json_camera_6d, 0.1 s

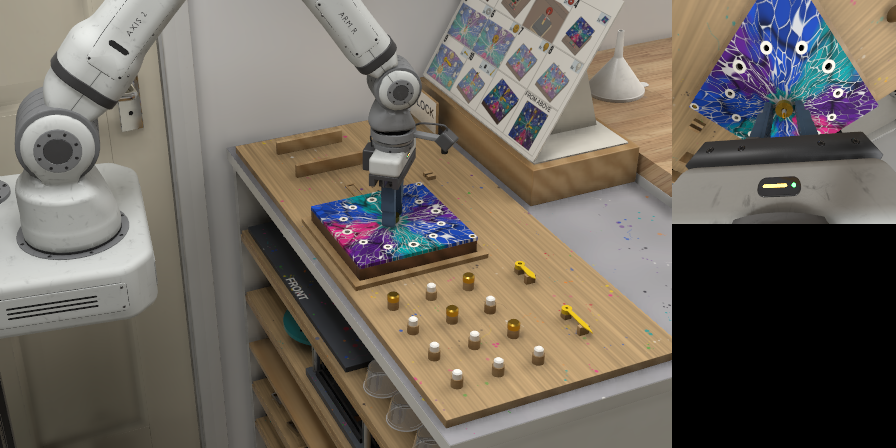R 89 -18 1782, 1 86 51, -30 49 -82, 31. Base. Camera 952, -2 -86 -51
{"arm": {"position": [0.089, -0.018, 1.782], "rotation": [0.954, 0.140, -0.264, -0.299, 0.486, -0.821], "gripper": 0.031}, "base": [0.000, 0.000, 0.000]}

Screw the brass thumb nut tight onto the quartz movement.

{"arm": {"position": [0.089, -0.018, 1.781], "rotation": [0.952, 0.143, -0.270, -0.305, 0.484, -0.820], "gripper": 0.000}, "base": [0.000, 0.000, 0.000]}
